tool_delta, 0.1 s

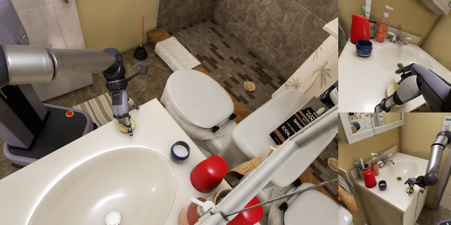R -22 620 353, 44 90 -6, -13 0 -99, 61, tips 13 -11 103, 13 89 104, 5 37 63, -9 34 55. Camera 659, 13 84 53, 99 -15 0

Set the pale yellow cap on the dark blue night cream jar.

R483503492500500500501t500500500i501500500m500500500r500500500
